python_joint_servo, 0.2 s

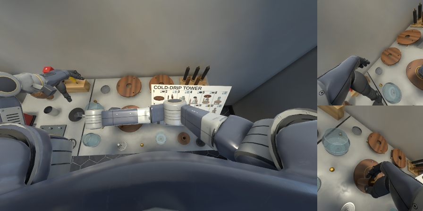R joints -43 48 -59 62 18 -95 100, 287 232 132, -26 4 -97, 95 -15 -26, 20, tips 15 30 124, 24 64 125, 6 64 125, -10 43 56, -22 42 51. L joints 97 48 -67 114 66 -84 -15, 401 372 312, 5 -1 -100, -96 26 -6, 96, tips 15 12 123, 21 -106 124, 4 -106 125, -13 -107 122, -28 -104 102. Torso joints 709. Base. Head -3 66. Camera 92 0 767, 41 -2 -91, -5 -100 0
right.servo_j([-0.745, 0.839, -1.033, 1.078, 0.316, -1.655, 1.738])
right.gripper.move(0.020)
right.move_thumb(0.015, 0.030, 0.124)
right.move_index(0.024, 0.064, 0.125)
right.move_middle(0.006, 0.064, 0.125)
right.move_ring(-0.010, 0.043, 0.056)
right.move_little(-0.022, 0.042, 0.051)
left.servo_j([1.692, 0.838, -1.173, 1.997, 1.145, -1.461, -0.259])
left.gripper.move(0.096)
left.move_thumb(0.015, 0.012, 0.123)
left.move_index(0.021, -0.106, 0.124)
left.move_middle(0.004, -0.106, 0.125)
left.move_ring(-0.013, -0.107, 0.122)
left.move_little(-0.028, -0.104, 0.102)
torso.move(0.709)
base.move(0.000, 0.000, 0.000)
head.move(-0.051, 1.150)

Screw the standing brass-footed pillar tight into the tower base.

right.servo_j([-0.883, 0.881, -0.886, 0.913, 0.320, -1.793, 2.177])
right.gripper.move(0.005)
right.move_thumb(0.017, 0.041, 0.121)
right.move_index(0.023, 0.058, 0.123)
right.move_middle(0.006, 0.059, 0.123)
right.move_ring(-0.010, 0.044, 0.055)
right.move_little(-0.021, 0.042, 0.051)
left.servo_j([1.691, 0.839, -1.172, 1.997, 1.146, -1.462, -0.257])
